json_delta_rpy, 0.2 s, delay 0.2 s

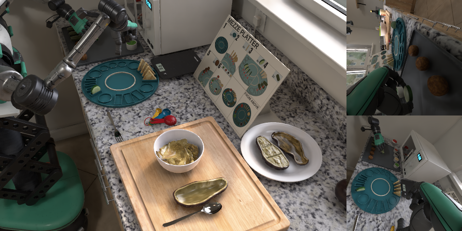R 472 -330 290, 0 0 -100, 50 87 -1, 29, tips 16 16 107, 16 78 108, 6 43 75, -10 41 66, -21 39 59. L 466 192 54, 67 1 -74, -3 100 -1, 22, tips 15 -22 124, 16 -72 125, 6 -45 63, -10 -42 56, -22 -41 51. Base. Camera 211 -1401 973, 29 68 -67, 92 -39 0

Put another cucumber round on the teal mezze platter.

{"right": {"grip": 0.30}, "left": {"position": {"x": -10.7, "y": -40.8, "z": 8.9}, "rotation": {"roll": -2.5, "pitch": 6.9, "yaw": 10.7}, "grip": 0.08, "middle": {"middle_x": 0.0, "middle_y": 0.0, "middle_z": 2.0}, "ring": {"ring_x": 0.3, "ring_y": 0.1, "ring_z": 2.1}, "little": {"little_x": -0.1, "little_y": 0.5, "little_z": 1.5}}}
